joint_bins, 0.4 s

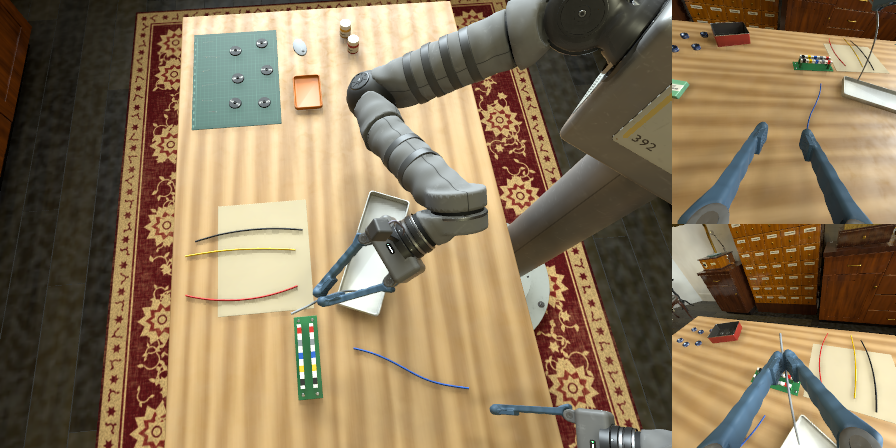R joints 36 44 -41 129 139 123 24, 586 -310 1013, 80 -35 -48, -40 -91 0, 0. L joints 59 46 -73 110 -127 51 -10, 568 53 913, 39 -63 -67, -85 -53 0, 51. Camera 691 -215 1703, -29 -21 -93, -62 79 1

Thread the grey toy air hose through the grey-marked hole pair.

142 101 89 134 85 173 112 0 128 128 128 128 128 128 128 104
